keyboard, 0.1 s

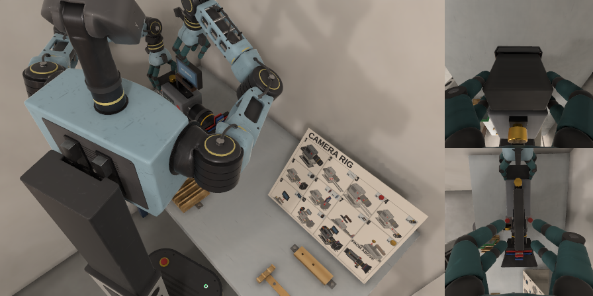R -102 698 942, -16 97 20, 77 -1 64, 38, tips 18 -27 131, 19 27 131, -19 27 131, -19 -27 131. L -220 925 1081, 18 96 -20, 75 0 66, 77, tips 19 46 131, 19 -48 131, -19 -48 131, -19 46 132. Base. Camera 1113, 0 78 62, 100 0 0

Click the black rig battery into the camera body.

L> x15
